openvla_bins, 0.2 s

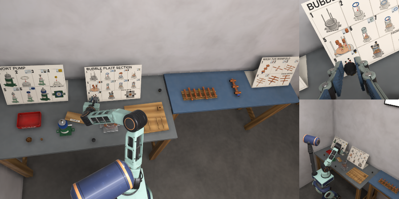R -381 -2 1531, -9 -40 91, 98 11 15, 25. Base. Camera 1598, 18 -47 -86

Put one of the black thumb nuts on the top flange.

160 147 119 127 130 132 30 128 128 128
